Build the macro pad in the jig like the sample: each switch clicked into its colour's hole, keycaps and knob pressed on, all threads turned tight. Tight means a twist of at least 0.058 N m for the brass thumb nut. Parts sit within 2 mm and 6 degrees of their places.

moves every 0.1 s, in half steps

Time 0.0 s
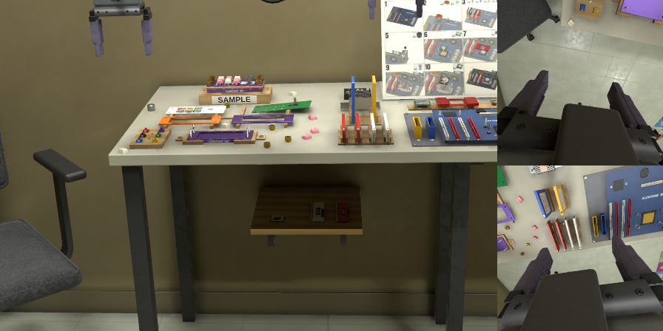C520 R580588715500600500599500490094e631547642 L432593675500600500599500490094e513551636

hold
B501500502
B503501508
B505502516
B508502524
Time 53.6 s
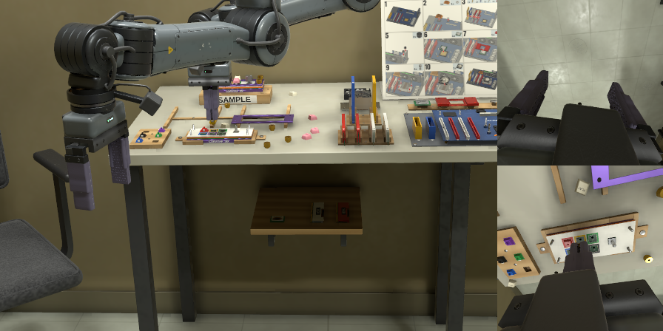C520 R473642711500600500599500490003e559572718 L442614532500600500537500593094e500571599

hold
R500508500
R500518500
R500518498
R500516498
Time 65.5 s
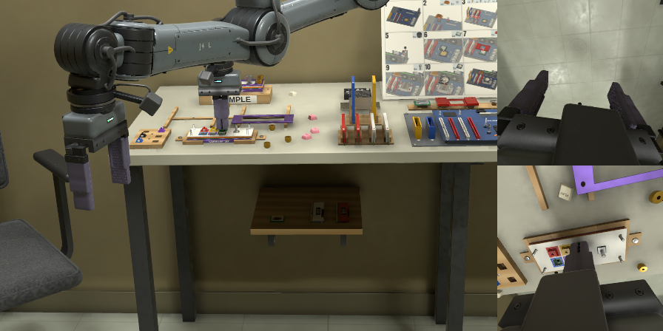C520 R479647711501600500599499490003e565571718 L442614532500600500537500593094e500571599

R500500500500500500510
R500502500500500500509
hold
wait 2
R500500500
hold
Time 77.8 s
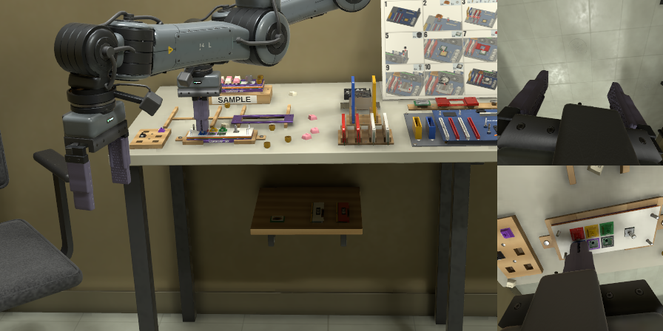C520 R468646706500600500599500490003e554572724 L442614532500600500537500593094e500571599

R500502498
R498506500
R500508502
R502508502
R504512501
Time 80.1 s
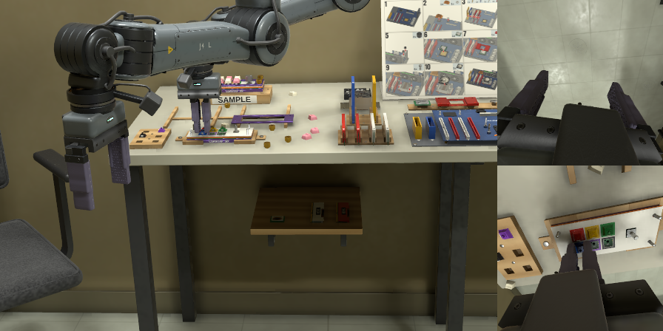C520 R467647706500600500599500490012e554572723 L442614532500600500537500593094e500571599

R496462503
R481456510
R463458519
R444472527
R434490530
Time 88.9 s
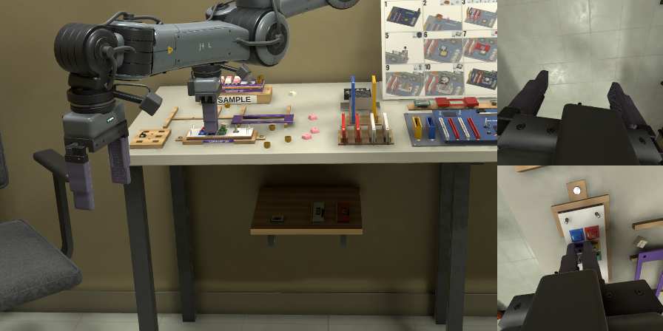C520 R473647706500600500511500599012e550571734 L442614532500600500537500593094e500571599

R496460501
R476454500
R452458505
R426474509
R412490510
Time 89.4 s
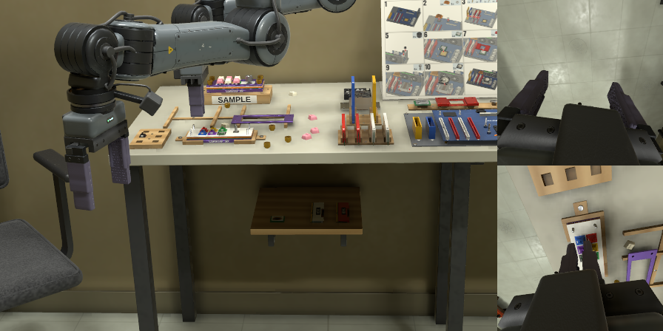C520 R465638707500600500510500599012e545572725 L442614532500600500537500593094e500571599

R410496510
R416498509
R426500507
R434502508
R443502509
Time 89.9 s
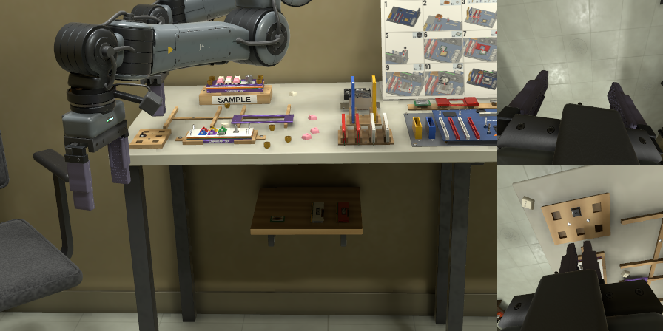C520 R441637710501600500510500599012e523567727 L442614532500600500537500593094e501571599

R450502507500500502500e448478514
R464508503e458480514
R476512504
R488508502
hold
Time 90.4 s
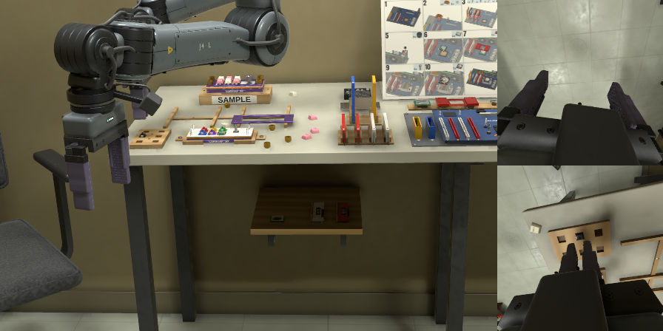C520 R432639711500600500510500599012e513562730 L442614532500600500537500593094e500571599

hold
R500512500
R500526500
R500528500
R500524500
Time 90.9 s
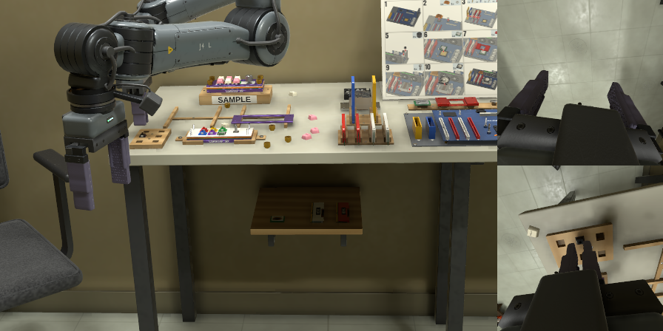C520 R432643711500600500510500599012e512561731 L442614532500600500537500593094e500571599

R500522500
R500520500
R500516500
R500514500
hold
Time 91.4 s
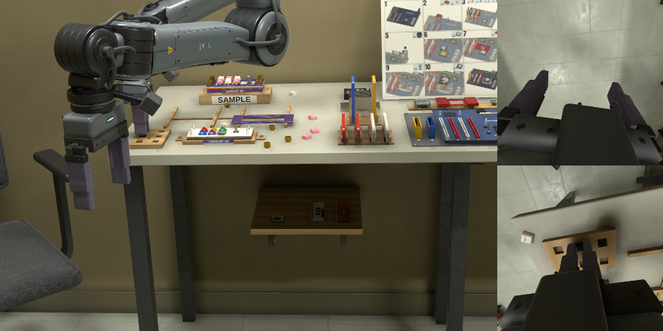C520 R432649711500600500510500599012e510560731 L442614532500600500537500593094e500571599

hold
hold
R500502500500498500488
hold
R500500500500500500500
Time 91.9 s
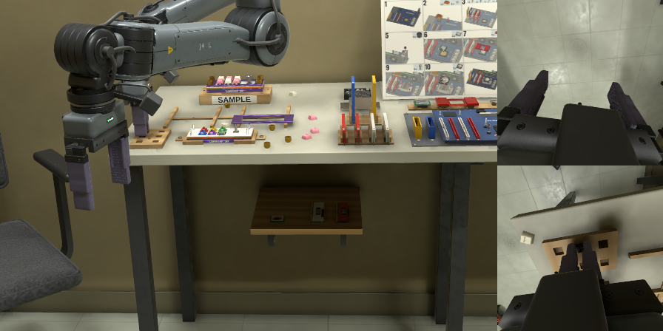C520 R431649711500600500509500600012e510560731 L442614532500600500537500593094e500571599

hold
hold
hold
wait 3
R502496500
R502492500
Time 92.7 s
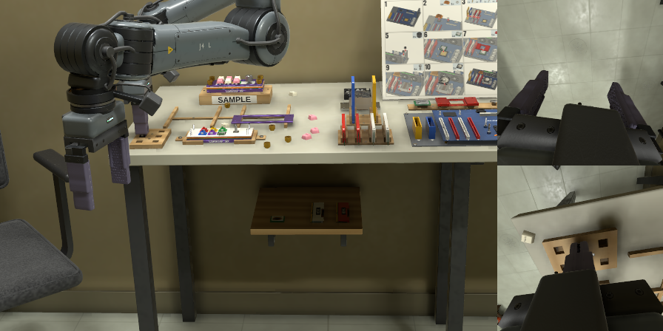C520 R432648711500600500510500600003e510561731 L442614532500600500537500593094e500571599

R500488500
R500482500
R506466499
R520454496
R550462495
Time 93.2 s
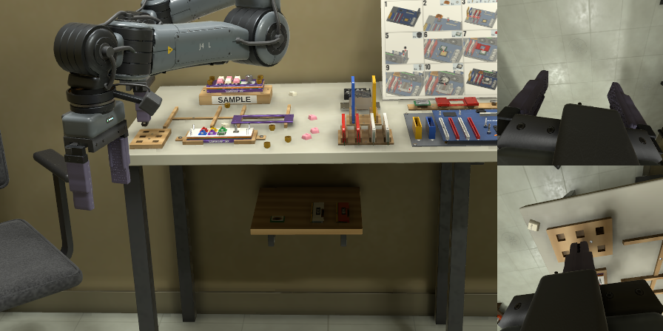C520 R434641711500600500510500600003e515563730 L442614532500600500537500593094e500571599

R578478492
R594492489
R596500491
R594502491
R590500490
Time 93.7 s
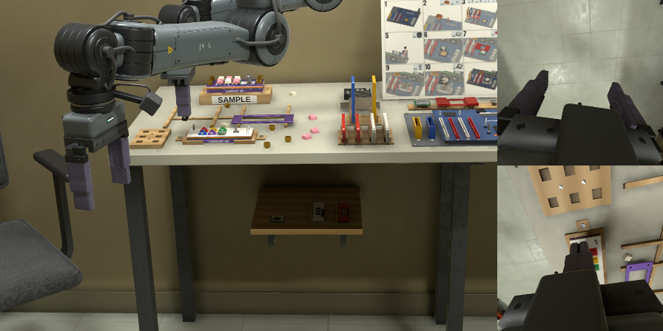C520 R460638708500600500510500600003e540571726 L442614532500600500537500593094e500571599

R582502491
R572502491
R562504493500502500500
R550506495
R532516496
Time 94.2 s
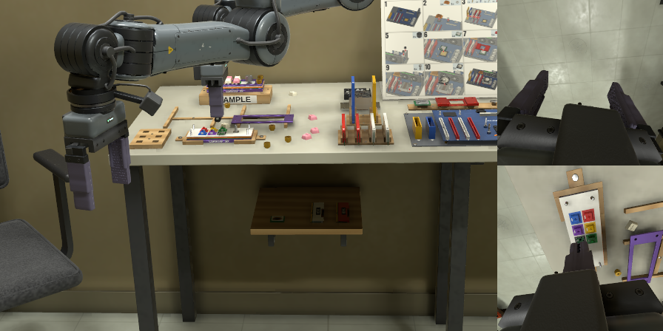C520 R477639705500600500511500599003e558572728 L442614532500600500537500593094e500571599

R514522499
R502516502
hold
hold
hold
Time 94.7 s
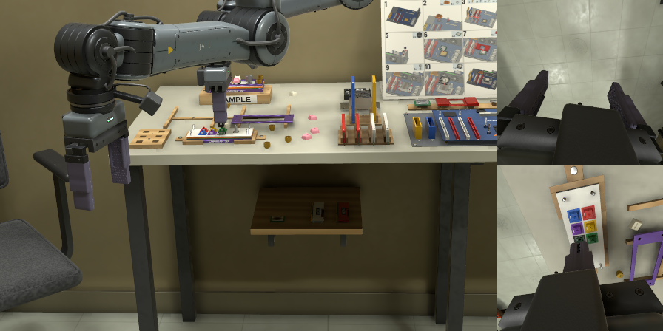C520 R478642705500600500511500599003e558571731 L442614532500600500537500593094e500571599

R500508498e487500508
R500516498e484500515
R498518498e488498514
R500516498e492498510
R500510498e491498508
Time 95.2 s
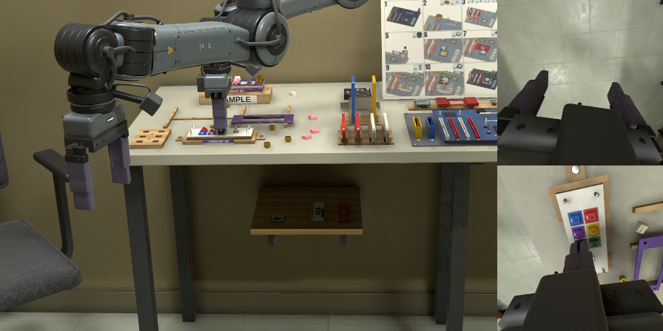C520 R478645705500600500511500599003e556571735 L442614532500600500537500593094e500572599

R498506500500500500500e495498505
R498504500
R500502502
R503500504
R504500501
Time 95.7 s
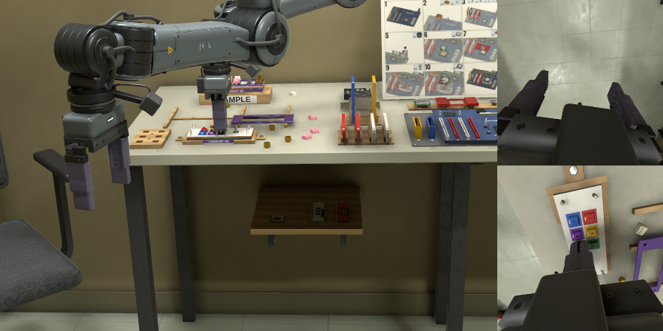C520 R478646705500600500511500599003e555571736 L442614532500600500537500593094e500571599

R504500497
R503500495
R500504498
R498506500
R500508502
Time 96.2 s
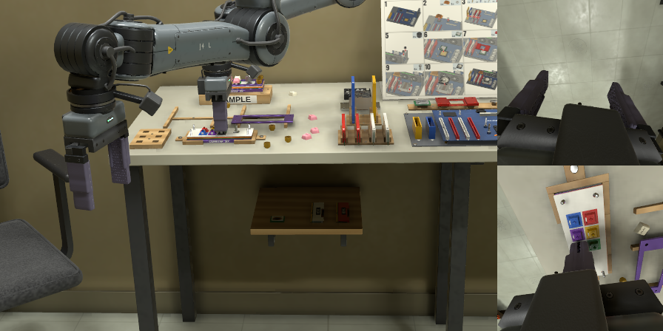C520 R478647705500600500511500599003e555571736 L442614532500600500537500593094e500571599

R504508501
R506510501
R507514503
hold
hold
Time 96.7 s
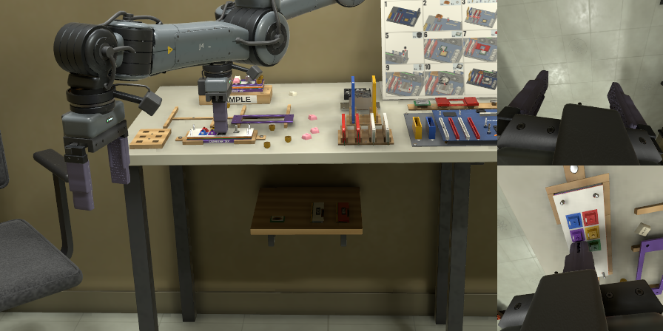C520 R478647705499600500511500599003e555571737 L441614532500600500537500593094e500571599

R504506501
R502500500
R500498500
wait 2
R500500500500500500510
R500500500500500500509
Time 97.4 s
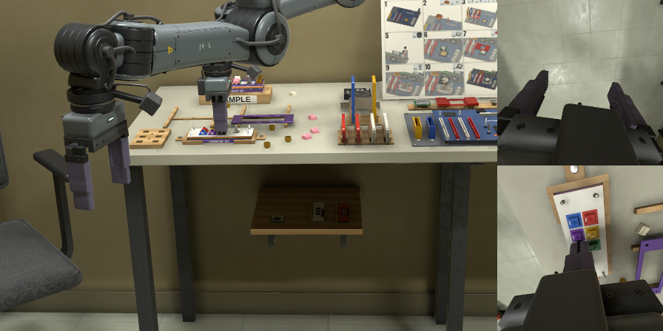C520 R478647705500600500511500599003e555571737 L442614532500600500537500593094e500571599

hold
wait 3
R500500500
hold
hold
R500478498500500500540
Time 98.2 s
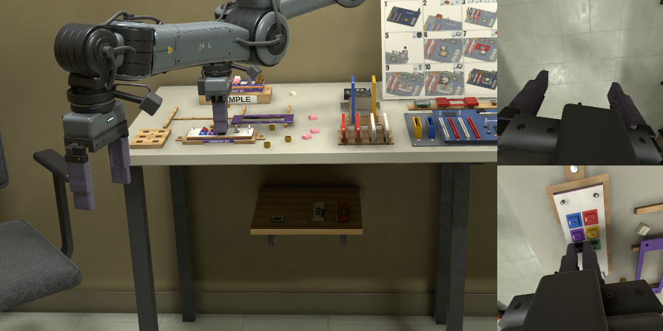C520 R478647705500600500511500599012e555571737 L442614532500600500537500593094e500571599

R503456504500500500540
R523462528500500500540
R547476556502500500540
R558488573502500498540
R560496574502500498529
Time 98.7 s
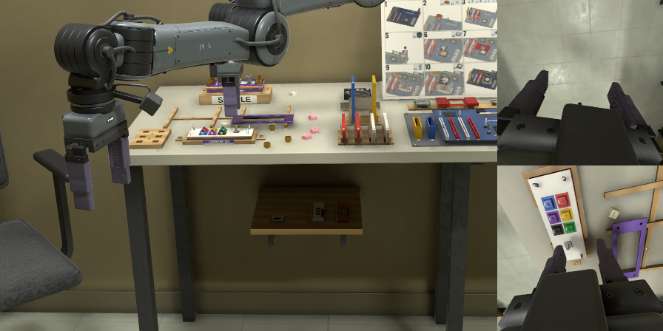C520 R487639715500600501511499599052e568570730 L442614532500600500537500593094e500571599

R555500567
R548502562e542486521
R542502553e535486524
R535502544e531488523
R526510532500498500500e523490526
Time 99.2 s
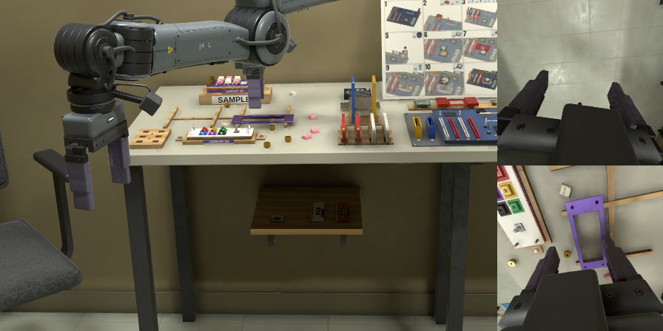C520 R500639731500600501511499599070e580566734 L442614532500600500537500593094e500571599

R518512523e516490530
R510508512e510494519
hold
hold
hold
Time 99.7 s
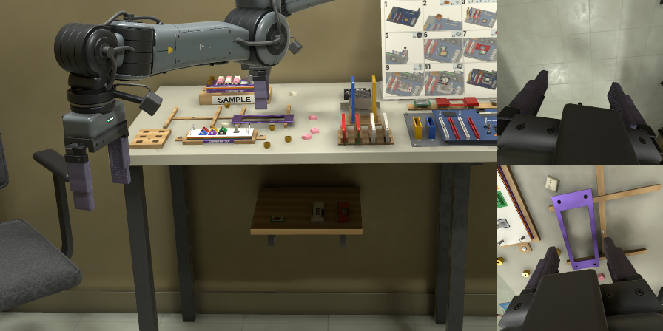C520 R503641734500600501510499600070e582565738 L442614532500600500537500593094e500571599

R498512500
R498526498
R500528500498500502500
R500526500
R500524500
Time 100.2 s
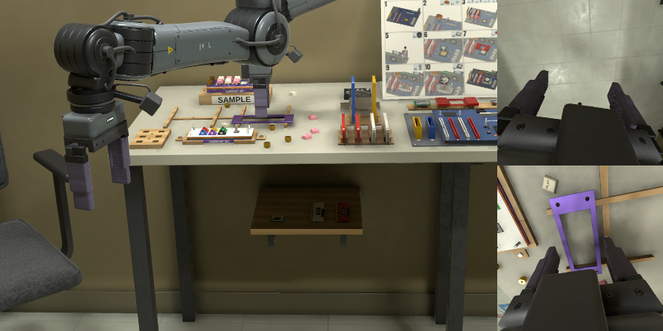C520 R503647734499600500510500600070e582563746 L442614532500600500537500593094e500571599

R498520500
R500516500
R500514500
hold
hold
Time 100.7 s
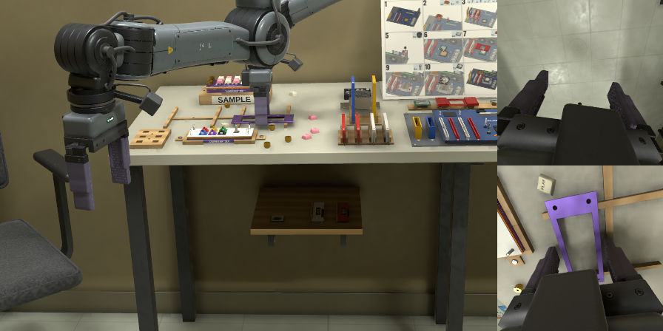C520 R503651734499600500510500600070e581562749 L442614532500600500537500593094e500571599

hold
hold
R500500500500500500483
hold
hold
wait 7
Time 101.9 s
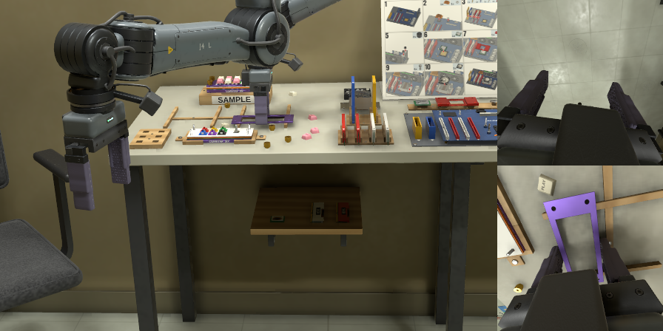C520 R503651734499600500510500600059e581562749 L442614532500600500537500593094e500571599

R500496500
R500492500
R500488500
R500480500
R497464496
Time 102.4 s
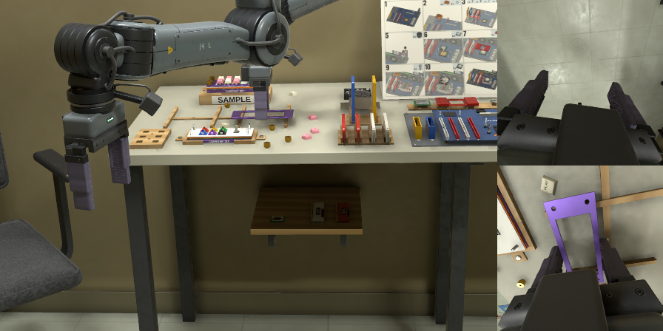C520 R503647734499600500510500600059e582563747 L442614532500600500537500593094e500571599

R490454488
R469464465
R447480445
R435492435500502498500
R437496434
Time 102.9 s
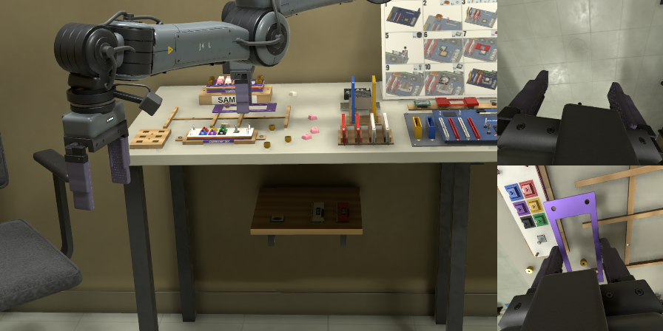C520 R492640723500600500510500599059e573569733 L442614532500600500537500593094e500571599

R444500439
R452500448
R457502455
R465504462
R477512476
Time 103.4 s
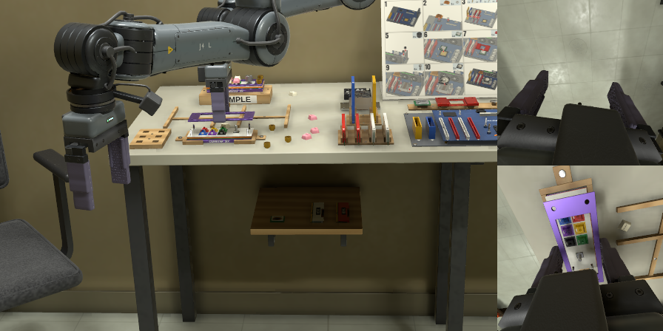C520 R478641709500600500510500599059e559571730 L442614532500600500537500593094e501571599

R490520490500500500500
R498516498
hold
hold
hold
hold
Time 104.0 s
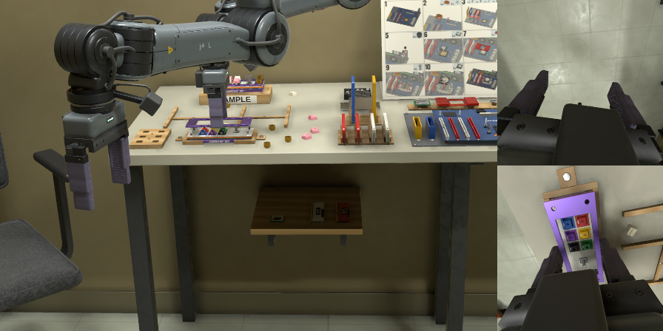C520 R477643708500600500510500599059e557571733 L442614532500600500537500593094e500571599

R502502500
R502504498500500498500
R502508498
R500510498e490498514
R500510502
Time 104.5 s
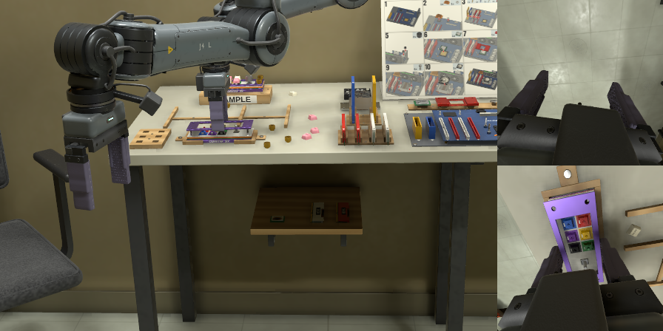C520 R478645707501600500510500599059e556571734 L442614532500600500537500593094e500571599

R500510502
R502510500
R500510500
R500510500
R500510500
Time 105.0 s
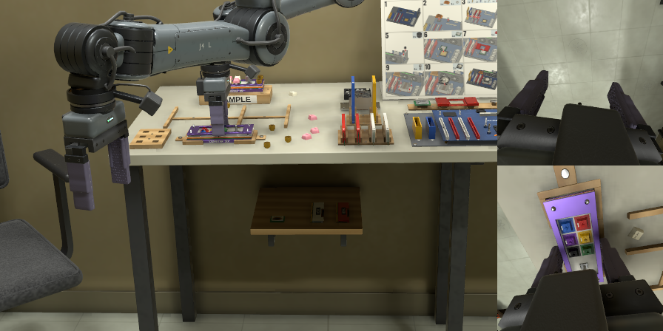C520 R478648708501600500510500599059e555571737 L442614532500600500537500593094e500571599

hold
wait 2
R500500500500500500510
R500500500500500500509
hold
hold
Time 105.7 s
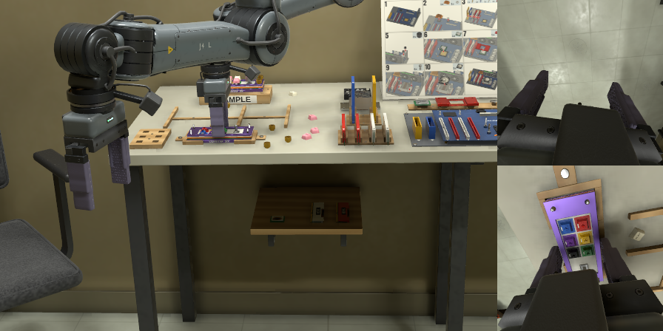C520 R478649708501600500510500599061e554571737 L442614532500600500537500593094e500571599

hold
hold
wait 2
R500492498
R500484498
R500476500
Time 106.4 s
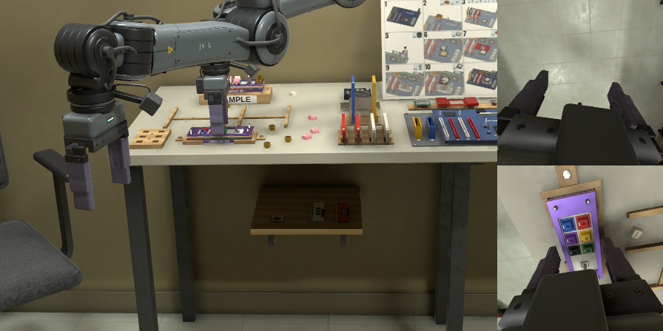C520 R478646707501600500510500599068e555571736 L442614532500600500537500593094e500571599

R500474502
R500484502
hold
R500500500
hold
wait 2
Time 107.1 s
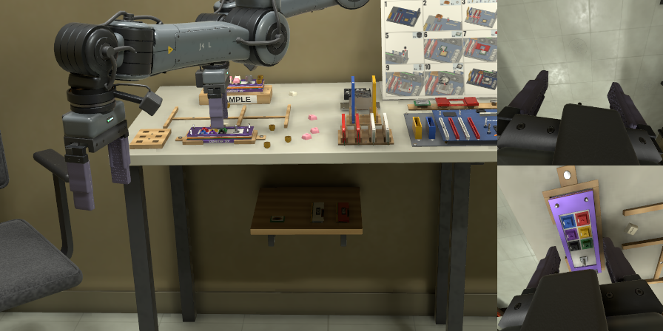C520 R478643708501600500510500599068e556571732 L442614532500600500537500593094e500571599

R511488492500462500460
R522478486500424500460
R529484480500408500460
R533492478500400500500
R533498480500396500500e505498515
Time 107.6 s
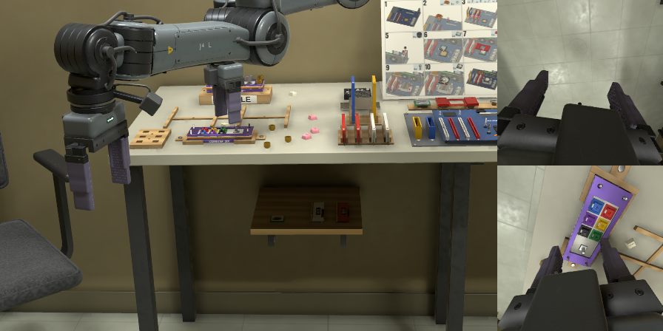C520 R483640704500600501454500589060e556571734 L442614532500600500537500593094e500571599

R531500480500398500473e514498510
R533500478500398498500e514498510
R531500478500396498500e508496513
R531500480500396500500e508496519
R531500482500398500500e506498519
